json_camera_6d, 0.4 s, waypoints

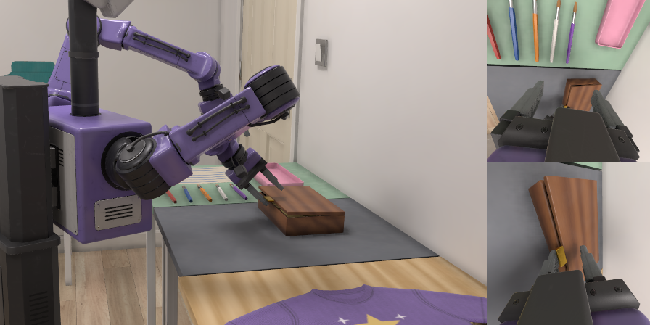R 70 79 1628, 67 66 34, 70 -72 2, 44. L -42 -67 1777, 33 92 20, 92 -36 17, 94. Base. Camera 508, 3 -98 -22
{"right": {"position": [0.070, 0.079, 1.628], "rotation": [-0.256, -0.218, 0.942, 0.698, -0.715, 0.024], "gripper": 0.044}, "left": {"position": [-0.042, -0.067, 1.777], "rotation": [-0.227, -0.127, 0.966, 0.916, -0.364, 0.168], "gripper": 0.094}, "base": [0.000, 0.000, 0.000]}

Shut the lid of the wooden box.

{"right": {"position": [0.069, 0.092, 1.631], "rotation": [-0.255, -0.218, 0.942, 0.692, -0.721, 0.021], "gripper": 0.044}, "left": {"position": [-0.042, -0.067, 1.777], "rotation": [-0.227, -0.127, 0.966, 0.916, -0.364, 0.168], "gripper": 0.094}, "base": [0.000, 0.000, 0.000]}
